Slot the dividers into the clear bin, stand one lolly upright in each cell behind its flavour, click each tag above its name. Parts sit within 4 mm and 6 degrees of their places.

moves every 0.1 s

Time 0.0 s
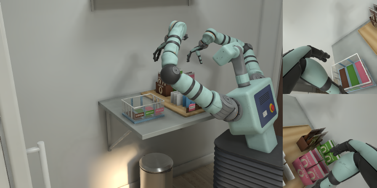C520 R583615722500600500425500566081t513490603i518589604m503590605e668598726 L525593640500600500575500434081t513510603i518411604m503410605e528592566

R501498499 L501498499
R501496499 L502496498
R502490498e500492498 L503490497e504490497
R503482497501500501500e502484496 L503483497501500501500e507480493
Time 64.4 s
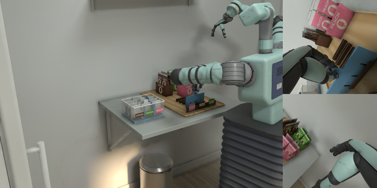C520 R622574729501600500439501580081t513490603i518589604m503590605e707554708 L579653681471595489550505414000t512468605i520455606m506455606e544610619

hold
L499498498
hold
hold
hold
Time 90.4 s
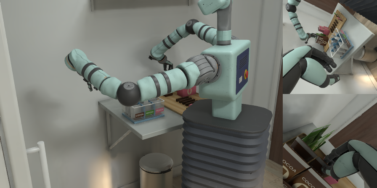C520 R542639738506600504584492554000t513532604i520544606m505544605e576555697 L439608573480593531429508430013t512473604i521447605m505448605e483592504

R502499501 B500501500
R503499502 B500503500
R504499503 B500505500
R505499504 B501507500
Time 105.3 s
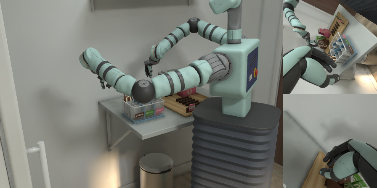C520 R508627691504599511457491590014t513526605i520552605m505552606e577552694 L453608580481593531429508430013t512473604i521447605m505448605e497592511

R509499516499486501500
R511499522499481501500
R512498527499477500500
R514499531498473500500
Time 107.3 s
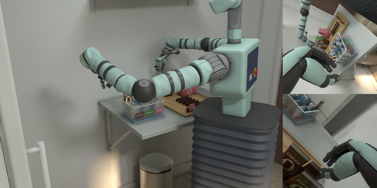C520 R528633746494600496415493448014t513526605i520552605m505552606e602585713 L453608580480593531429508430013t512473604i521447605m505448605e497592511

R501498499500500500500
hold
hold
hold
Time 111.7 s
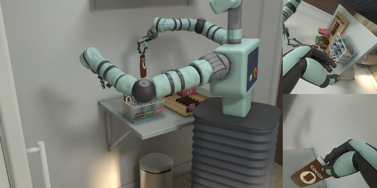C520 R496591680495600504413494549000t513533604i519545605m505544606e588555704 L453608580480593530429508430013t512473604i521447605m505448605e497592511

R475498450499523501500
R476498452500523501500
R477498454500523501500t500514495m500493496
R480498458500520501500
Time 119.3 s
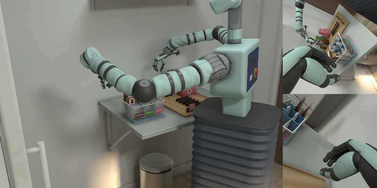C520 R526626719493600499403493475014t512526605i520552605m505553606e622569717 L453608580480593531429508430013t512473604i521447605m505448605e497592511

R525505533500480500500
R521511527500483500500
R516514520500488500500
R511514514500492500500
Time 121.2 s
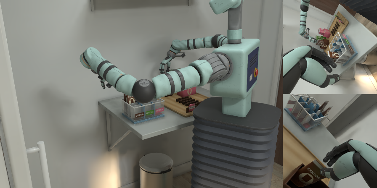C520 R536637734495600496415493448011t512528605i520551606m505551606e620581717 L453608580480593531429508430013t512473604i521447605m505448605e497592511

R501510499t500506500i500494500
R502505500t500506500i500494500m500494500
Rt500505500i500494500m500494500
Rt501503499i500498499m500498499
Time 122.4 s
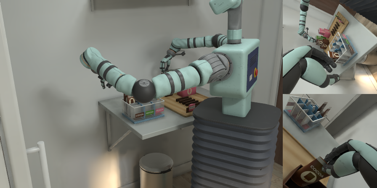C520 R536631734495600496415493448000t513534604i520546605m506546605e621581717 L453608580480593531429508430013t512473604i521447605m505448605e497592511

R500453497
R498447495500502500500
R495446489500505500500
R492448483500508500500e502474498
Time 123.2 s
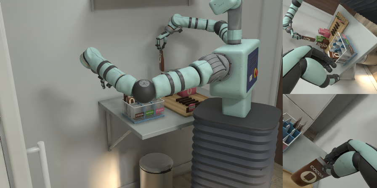C520 R527590718494600498404494473000t513534604i520546605m506546605e623560716 L453608580480593531429508430013t512473604i521447605m505448605e497592511

R476478457500521500500
R475487454500522500500
R474493452499523501500
R473497452499524501500
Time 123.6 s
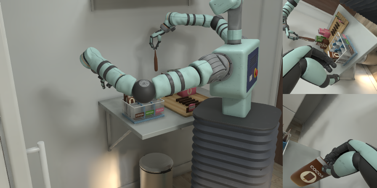C520 R516586697494600500400494507000t513534604i520546605m506546605e616552713 L453608580480593531429508430013t512473604i521447605m505448605e497592511

R473498452500524500500
R473498452500524500500
R473498452499524501500e453476473
R474498452499523501500
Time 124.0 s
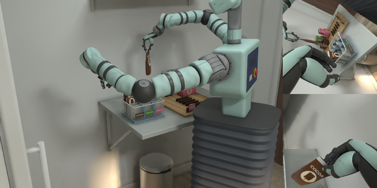C520 R504586675495600503409494542000t513534604i520546605m506546605e597542703 L453608580480593531429508430013t512473604i521447605m505448605e497592511

R474498453500524501500
R474500453500524501500
R475502453500523501500
R476506455500522501500
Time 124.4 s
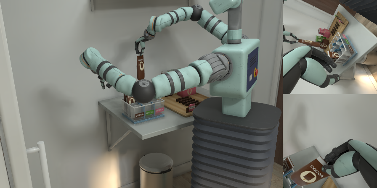C520 R492587654496600505430493571000t513534604i520546605m506546605e576534680 L453608580480593531429508430013t512473604i521447605m505448605e497592511

R478516461499520501500
R482527467499517501500
R487536475500512500500
R491540482500509500500
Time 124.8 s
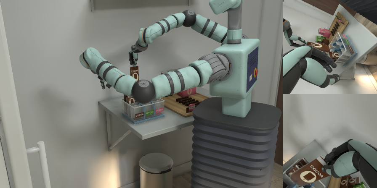C520 R485601640497600506448494585000t513534604i520546605m506546605e562539659 L453608580480593531429508430013t512473604i521447605m505448605e497592511

R496536489500505501500
R499526495500502501500
R501513498
R502502500
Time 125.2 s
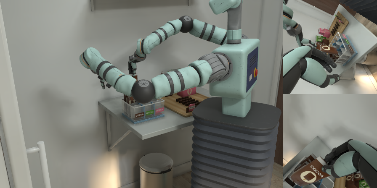C520 R483611638497600506452494587000t513534604i520546605m506546605e557546654 L453608580480593531429508430013t512473604i521447605m505448605e497592511

hold
hold
hold
hold
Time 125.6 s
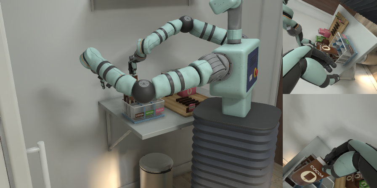C520 R484611638497600506451493587000t513534604i520546605m506546605e557546654 L453608580480593531429508430013t512473604i521447605m505448605e497592511

R502499501
hold
R503498501
hold
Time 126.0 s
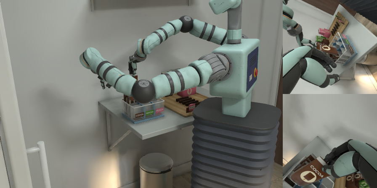C520 R484611638497600506451493587000t513534604i520546605m506546605e557546655 L453608580480593531429508430013t512473604i521447605m505448605e497592511

Rt501513495i499494498m499492496
hold
R502499500
R502501501500501500500
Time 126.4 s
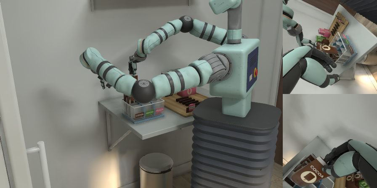C520 R484611638497600506452493587000t513534604i520546605m506546605e557546655 L453608580480593531429508430013t512473604i521447605m505448605e497592511

R501505501
R501510501501501500500
R502518501
R502529500501501501500
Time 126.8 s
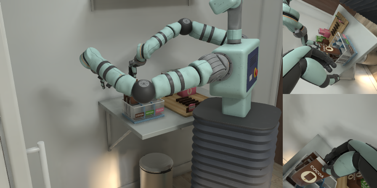C520 R484618638497600507453493588000t513534604i520546605m506546605e556549654 L453608580480593531429508430013t512473604i521447605m505448605e497592511

R502535500
R502537500
R502532501
R502521501
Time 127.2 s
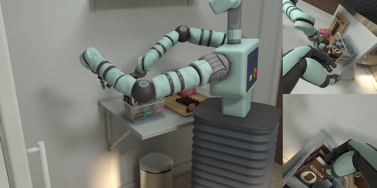C520 R484634638497600507453492588000t513534604i520546605m506546605e553559653 L453608580480593531429508430013t512473604i521447605m505448605e497592511

R502511500
hold
hold
hold
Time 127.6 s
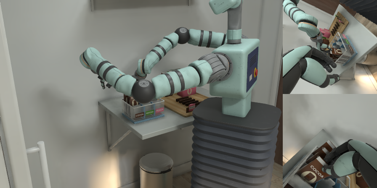C520 R484636638496600507453492588000t513534604i520546605m506545605e553561652 L453608580480593531429508430013t512473604i521447605m505448605e497592511

R502499501
R501500501500499500500
R501501501
R501501501500499500500
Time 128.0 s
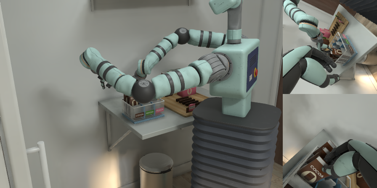C520 R483637639497600507452492588000t513534604i520546605m506545605e553562653 L453608580480593531429508430013t512473604i521447605m505448605e497592511

R502501500
R502500500
hold
Rt501510496i499495498m499494497
Rt500503499i500498499m500498499
Rt500499500i500501500m500501500
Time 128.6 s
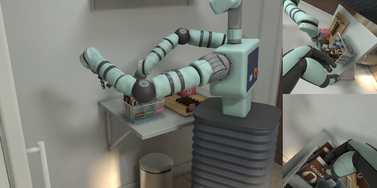C520 R483637638497600507452492587000t512533604i520546605m506546605e553562653 L453608580480593531429508430013t512473604i521447605m505448605e497592511

R502500500t500499500i500502500m500502500
Rt500499500i500502500m500502500
Rt500498500i500503500m500502500
Rt500495500i500505500m500505500
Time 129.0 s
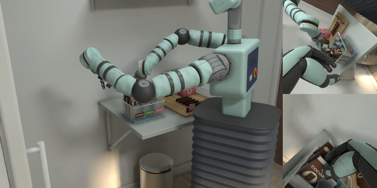C520 R483638638497600507452492587005t512531604i520549605m506548605e553562653 L453608580480593531429508430013t512473604i521447605m505448605e497592511

hold
hold
hold
hold
hold
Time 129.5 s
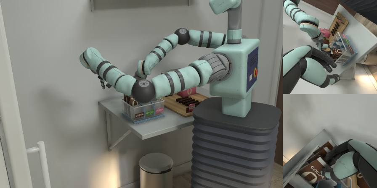C520 R484638638497600507452492587013t512527604i520552605m506552605e553562653 L453608580480593531429508430013t512473604i521447605m505448605e497592511

R501489500
R502479500
R502476500
R502477500
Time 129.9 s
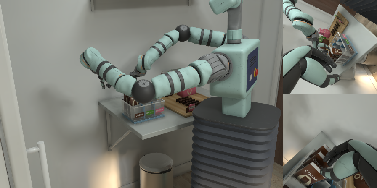C520 R483630638496600507452492587013t512527604i520552605m506552605e553558653 L453608580480593531429508430013t512473604i521447605m505448605e497592511

R502486501
hold
R501498500
hold
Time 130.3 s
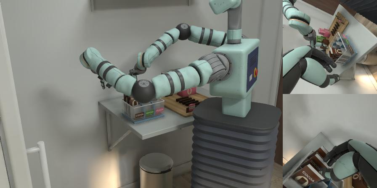C520 R483628638497600507452492587013t512527604i520552605m506552605e554556654 L453608580480593531429508430013t512473604i521447605m505448605e497592511

hold
B501508500
B503522500
B504536500
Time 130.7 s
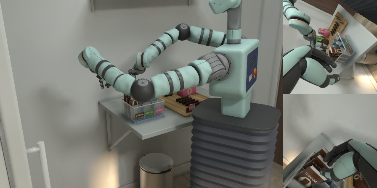C520 R481627635496600507452492587013t512527604i520552605m506552605e551556650 L450607577480593530429507430013t512473604i521447605m505448605e494592508

B505546500
B506550501
B505548501
B504541500
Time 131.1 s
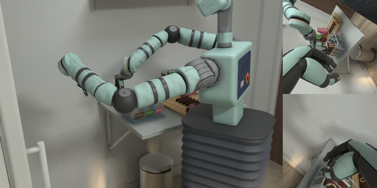C520 R465628615497600508452492587013t512527604i520552605m506552605e538556633 L434609556481593531429509430013t512473604i521447605m505448605e481592491

B503529500
B502513500
hold
hold
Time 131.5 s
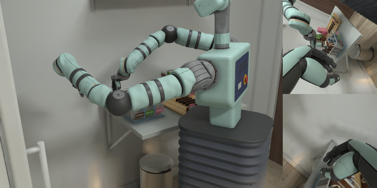C520 R463628613496600507452492587013t512527604i520552605m506552605e534555628 L433608554480593531429508430013t512473604i521447605m505448605e476592485

hold
hold
hold
R500499497
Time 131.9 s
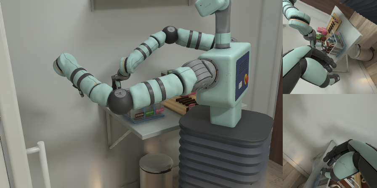C520 R463628612497600508452492587013t512527604i520552605m506552605e533556627 L432608553481593531429508430013t512473604i521447605m505448605e477592485

hold
hold
hold
hold
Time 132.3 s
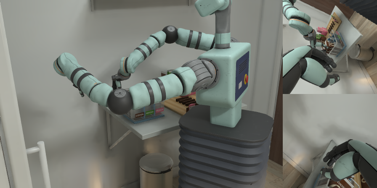C520 R463628613496600507452492587013t512527604i520552605m506552605e534556628 L432608554480593530429508430013t512473604i521447605m505448605e477592485

R501502499 L501502499
R501508499e497514502 L500508499e498509501
R501515500e496522506 L500515500e497516501
R501521501e495526506 L501521501e497522500
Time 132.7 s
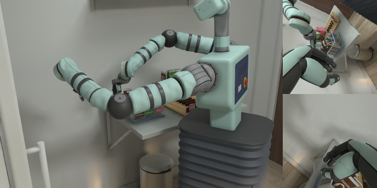C520 R463633612497600507452492587013t512527604i520552605m506552605e533561629 L432614554480593531429508430013t512473604i521447605m505448605e476596485

R501524502e495526505 L501523502e498523499
R502522501e495524504 L502522501500500499500e497522499
R502519500500500500500e495522504 L502519500e497521499
R502519500e495522504 L502519499e497521499
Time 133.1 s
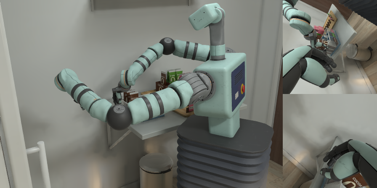C520 R463644612497600507452492587013t512527604i520552605m506552605e530571631 L432625554481593531429509430013t512473604i521447605m505448605e475606484

R501516500e495519503 L502516500e497520499
R501516500e495519503 L502516500e496520500
R502517501e495520504 L501517500e496520499
R502518501e494520504 L502518501e496520499
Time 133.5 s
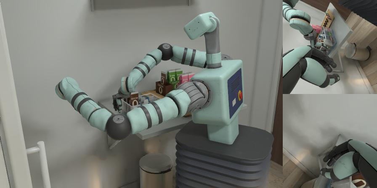C520 R463653613497600507452492587013t512527604i520552605m506552605e528579633 L432633554481593531429509430013t512473604i521447605m505448605e474614482

R502518500e494520504 L502518501e496521499
R502518500e494519503 L502518499e496521499
R502517500e494517502 L502516499e496520498
R502512500e495514502 L502512500500500501500e495518498
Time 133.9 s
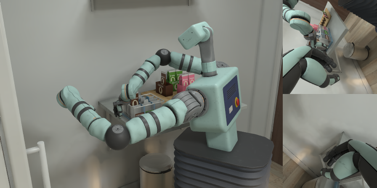C520 R463662612497600507452492587013t512527604i520552605m506552605e526586635 L432642554481593530429509430013t512473604i521447605m505448605e473623481

R502506500e496510502 L503506500e496513499
R502499500e498504500
Re499501498
L503498499
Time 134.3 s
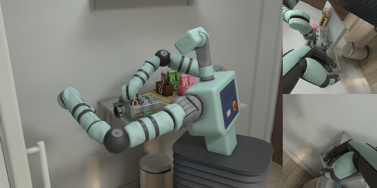C520 R463662612497600507452492587013t512527604i520552605m506552605e525588636 L432642554480593531429508430013t512473604i521447605m505448605e472626480

hold
hold
R501495502 L501502500
R503487504500501500500 L502503499
